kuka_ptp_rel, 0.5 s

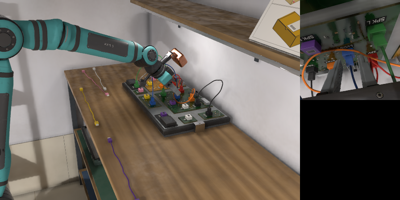R joints 8 8 103 -18 32 28, 843 -145 68, 58 -25 -78, 39 92 0, 30. Base. Camera -136 -1011 616, 63 66 -41, 72 -69 -1

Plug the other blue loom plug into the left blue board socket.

PTP_REL {A1 0.00, A2 -0.62, A3 -0.10, A4 0.35, A5 0.68, A6 -0.42}
